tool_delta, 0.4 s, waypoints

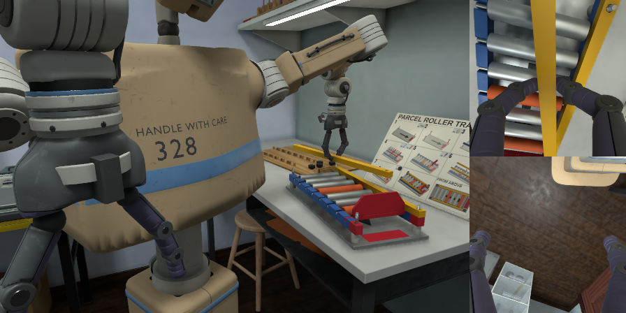R -113 182 229, 0 100 0, 66 0 75, 126, tips 0 -74 146, 0 74 147. L 339 281 1078, 0 100 0, 89 0 45, 13, tips 0 14 145, 0 -15 146. Base. Camera 428, -1 24 97, 100 3 0

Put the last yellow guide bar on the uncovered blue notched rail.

R499500500i500500500 L481462499500500508487t500474485i500538476 B500500500
